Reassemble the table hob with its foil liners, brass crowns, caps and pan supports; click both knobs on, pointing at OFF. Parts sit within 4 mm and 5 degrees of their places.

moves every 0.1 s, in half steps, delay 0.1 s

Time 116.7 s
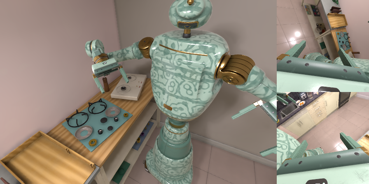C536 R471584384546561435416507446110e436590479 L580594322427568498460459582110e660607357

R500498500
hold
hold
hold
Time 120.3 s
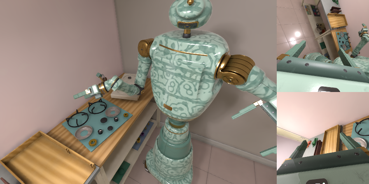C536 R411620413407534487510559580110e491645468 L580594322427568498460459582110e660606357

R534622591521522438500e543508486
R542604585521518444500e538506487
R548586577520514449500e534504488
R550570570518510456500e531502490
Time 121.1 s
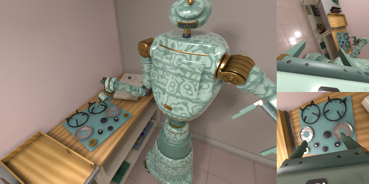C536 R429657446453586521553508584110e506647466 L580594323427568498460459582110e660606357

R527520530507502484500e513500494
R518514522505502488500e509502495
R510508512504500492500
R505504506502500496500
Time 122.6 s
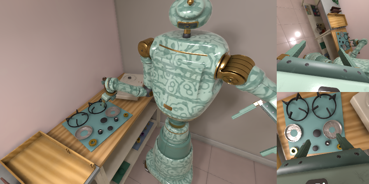C536 R434662452465590526555497584086e510647465 L580594323427568498460459582110e660606357

R509534524496514498500
R514550533492522496500
R517566543491526495500
R514578548493526495500
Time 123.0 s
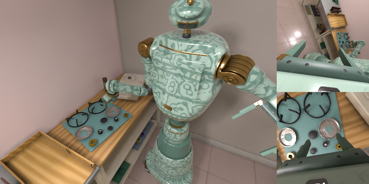C536 R437671458471592527565499576086e513647469 L580594323427568498460459582110e660606357

R504584543495520497500
R495582535496512498500
R489572527497506500500
R487558519
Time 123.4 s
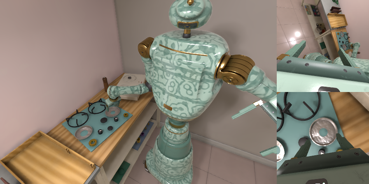C536 R437689467477594527575499566086e515646480 L580594323427568498460459582110e660606357

R489540512
R492522506
R497510503
hold
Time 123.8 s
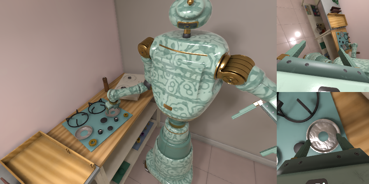C536 R435697469477594527575500566086e513646485 L580594323427568498460459582110e660606357

hold
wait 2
R500504503
R498512504501500502500
R495518507
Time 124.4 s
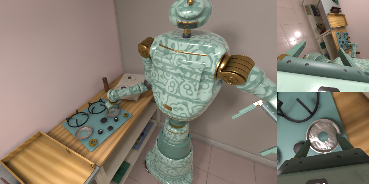C536 R435697469477594526575500566086e513646486 L580594323427568498460459582110e660606357

R495522507
R497518505
R498512504500498500511
hold
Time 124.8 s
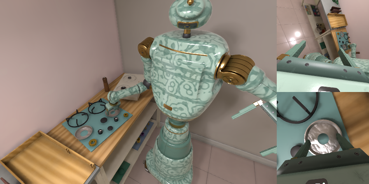C536 R434702470476593527575500566086e511645487 L580594323427568498460459582110e660606357

hold
hold
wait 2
R500488500
R498470501
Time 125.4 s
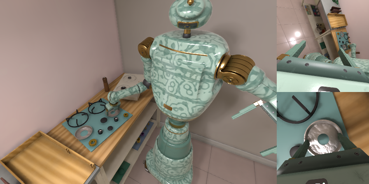C536 R434702471476593527574500567095e511645488 L580594323427568498460459582110e660606357

R498444501
R501424502
R503424510 L500500500
R505436519
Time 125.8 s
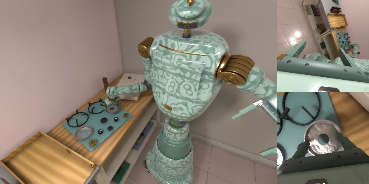C536 R434689471476593527574500567095e513646486 L580594323427568498460459582110e660606357

R504454517
R502472512
R499488506
hold
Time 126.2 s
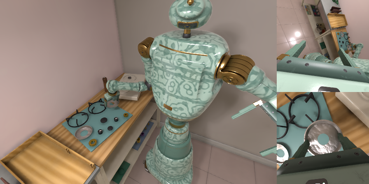C536 R435680474476593527574500567095e514646483 L580594323427568498460459582110e660606357

hold
R504498515500504500500
R507498530500506500500
R511500551500508500500
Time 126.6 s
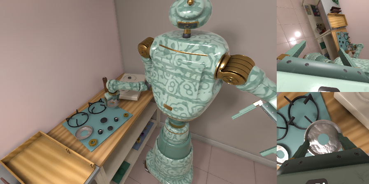C536 R435680476477593527576500565095e514646483 L579594322427568498460459582110e660606357

R516500570500512500500
R520500587500516500500
R523500600500518500500
R524500605500518500500
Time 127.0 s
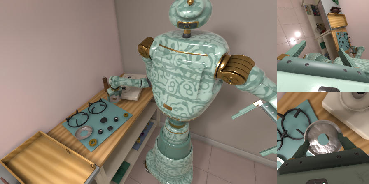C536 R439680493479593529582500558095e518644490 L580594323427568498460459582110e660606357

R526498603502518499500
R526498603502518499500
R524500605500518500500
R524500605500518500500e518480534
